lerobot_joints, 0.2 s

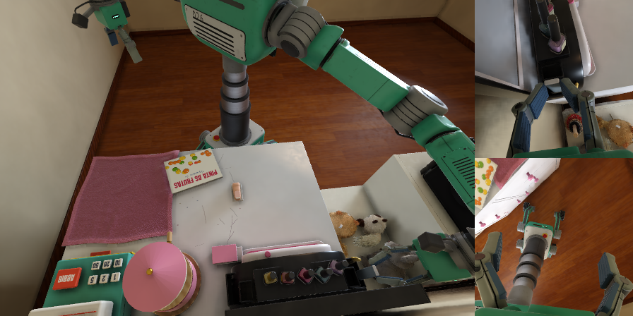R joints 152 7 45 108 -28 -60 55, 396 -64 283, 0 0 -100, 0 -100 0, 116. L joints 149 107 50 67 -71 -87 -74, 358 781 131, 53 -41 -74, -63 -77 -2, 20. Torso joints 233. Base. Camera 617 615 637, -41 -40 -82, -70 72 0
{"right_j1.pos": 152.4, "right_j2.pos": 7.0, "right_j3.pos": 45.5, "right_j4.pos": 107.7, "right_j5.pos": -28.0, "right_j6.pos": -59.7, "right_j7.pos": 55.3, "right_grip.pos": 100, "left_j1.pos": 148.8, "left_j2.pos": 107.4, "left_j3.pos": 50.3, "left_j4.pos": 66.5, "left_j5.pos": -70.8, "left_j6.pos": -87.2, "left_j7.pos": -74.2, "left_grip.pos": 17, "t1.pos": 232.7, "forward.pos": 0.0, "left.pos": 0.0, "turn_left.pos": 0.0}

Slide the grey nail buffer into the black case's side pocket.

{"right_j1.pos": 152.4, "right_j2.pos": 7.0, "right_j3.pos": 45.5, "right_j4.pos": 107.7, "right_j5.pos": -28.0, "right_j6.pos": -59.7, "right_j7.pos": 55.3, "right_grip.pos": 100, "left_j1.pos": 148.8, "left_j2.pos": 108.0, "left_j3.pos": 47.6, "left_j4.pos": 65.7, "left_j5.pos": -69.9, "left_j6.pos": -85.1, "left_j7.pos": -76.3, "left_grip.pos": 13, "t1.pos": 232.7, "forward.pos": 0.0, "left.pos": 0.0, "turn_left.pos": 0.0}
